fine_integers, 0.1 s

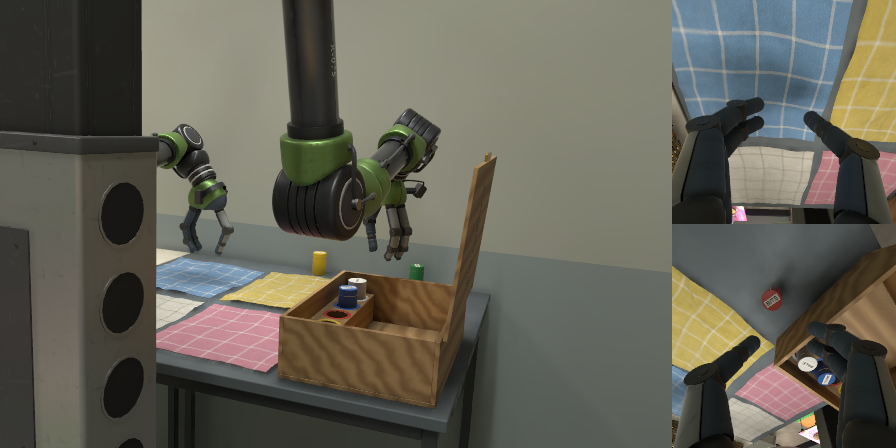R 537 -207 945, 0 1 -100, -63 -77 0, 52, tips 0 -35 146, 12 34 147, -12 33 147. L 574 219 888, 0 0 -100, -1 -100 0, 44, tips 0 31 146, 12 -30 147, -12 -30 147. Base. Camera -591 -529 1200, 92 35 -18, 36 -93 5
53658,-20702,94483,-29555,10528,60,5184,0,-3541,14552,1151,3375,14658,-1152,3330,14691,57406,21917,88785,-31390,89,16,4361,0,3093,14565,1151,-2979,14678,-1152,-2979,14678,0,0,0

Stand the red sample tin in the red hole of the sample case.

56817,-21149,92061,-29936,9560,-64,5228,0,-3503,14613,1151,3361,14663,-1152,3366,14696,57432,21917,88762,-31394,90,17,4392,0,3092,14560,1151,-3052,14668,-1151,-3052,14668,0,0,0
